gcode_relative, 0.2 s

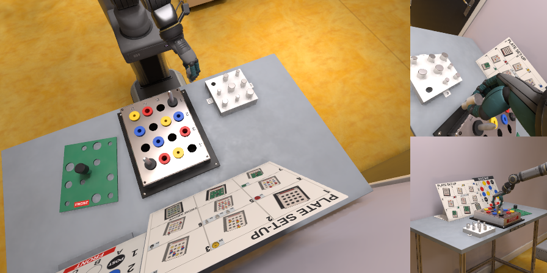R 512 100 145, 0 0 -100, 97 23 0, 20, tips 13 24 104, 18 57 105, 3 56 105. Base. Camera 925 -18 660, -35 13 -93, 39 92 -1

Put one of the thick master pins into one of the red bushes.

G91 G1 X6.8 Y-44.6 Z15.2 A0.0 B-0.4 C-5.3 S5.3
